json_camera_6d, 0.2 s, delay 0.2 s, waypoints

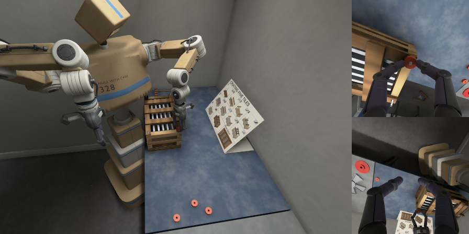R -276 79 606, -2 74 68, -43 -62 66, 33, tips 0 -25 146, 0 24 146. L 16 59 897, -2 74 68, 55 57 -60, 21, tips 0 19 145, 0 -18 146. Base. Camera 821, 2 -74 -68
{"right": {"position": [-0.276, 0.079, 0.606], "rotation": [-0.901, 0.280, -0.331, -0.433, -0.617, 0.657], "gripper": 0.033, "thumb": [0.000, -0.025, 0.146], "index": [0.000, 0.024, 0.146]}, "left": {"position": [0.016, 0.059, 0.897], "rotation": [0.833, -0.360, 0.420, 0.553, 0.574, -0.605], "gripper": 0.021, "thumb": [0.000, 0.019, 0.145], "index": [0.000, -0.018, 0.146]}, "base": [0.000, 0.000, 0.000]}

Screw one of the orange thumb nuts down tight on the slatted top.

{"right": {"position": [-0.276, 0.079, 0.606], "rotation": [-0.900, 0.279, -0.334, -0.435, -0.616, 0.657], "gripper": 0.033, "thumb": [0.000, -0.025, 0.146], "index": [0.000, 0.024, 0.146]}, "left": {"position": [0.017, 0.059, 0.898], "rotation": [0.930, -0.238, 0.280, 0.367, 0.635, -0.680], "gripper": 0.006, "thumb": [0.000, -0.006, 0.133], "index": [0.000, 0.018, 0.125]}, "base": [0.000, 0.000, 0.000]}
